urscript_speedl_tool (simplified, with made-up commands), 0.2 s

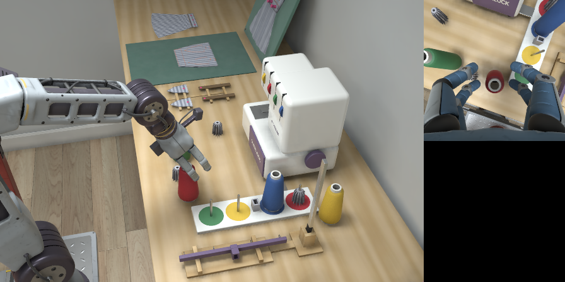R -53 829 859, 35 91 23, 55 0 -84, 57, tips 18 -36 146, 18 36 147, -18 36 146, -18 -36 147. Camera 944, 0 66 75, 100 1 0

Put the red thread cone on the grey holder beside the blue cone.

speedl(in_tool([-0.018, -0.001, 0.037, 0.00, 0.00, 0.00]), a=5)
rq_move(141)
set_thumb([0.000, 0.000, 0.000])
set_index([0.000, 0.000, 0.000])
set_middle([0.000, 0.000, 0.000])
set_ring([0.000, 0.000, 0.000])
